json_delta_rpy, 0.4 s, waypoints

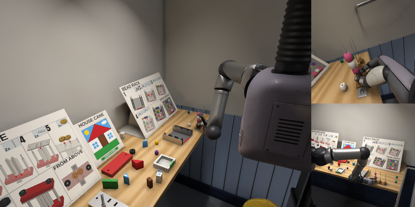R 322 -464 32, 80 -47 -37, -50 -86 0, 1, tips 13 29 104, 14 48 105, 5 36 61, -8 34 54. Base. Camera 148 480 522, 40 -84 -36, -91 -42 -2

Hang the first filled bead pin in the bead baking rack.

{"arm": {"position": {"x": 1.2, "y": 4.2, "z": 28.2}, "rotation": {"roll": 1.1, "pitch": 0.4, "yaw": -0.7}, "grip": 0.00, "thumb": {"thumb_x": 1.0, "thumb_y": 11.3, "thumb_z": -3.7}, "index": {"index_x": 1.9, "index_y": -10.0, "index_z": -3.6}, "middle": {"middle_x": 0.0, "middle_y": 0.0, "middle_z": -4.4}, "ring": {"ring_x": 0.0, "ring_y": 0.0, "ring_z": -3.5}}, "base": {"forward": 0.0, "left": -0.1, "turn_left": 0.0}}
